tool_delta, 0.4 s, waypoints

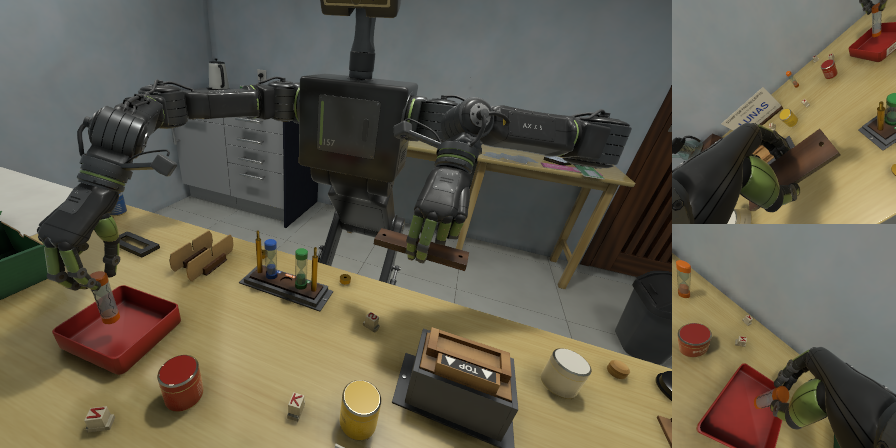R -346 333 402, 0 100 1, -36 1 -93, 17, tips 15 28 125, 24 59 126, 7 63 125, -10 43 56, -22 41 51. L 165 292 474, -1 100 2, 43 -2 90, 38, tips 15 -19 124, 24 -72 125, 6 -72 125, -10 -43 56, -22 -42 51. Base. Camera 466, 3 48 88, 100 -7 0

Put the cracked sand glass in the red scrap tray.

R500501511500500500484t501509498i499496499m500495498r500500500l500500500 L500500500500500500485t503468491i498516496m499514495r500500500l500500500 B500500500
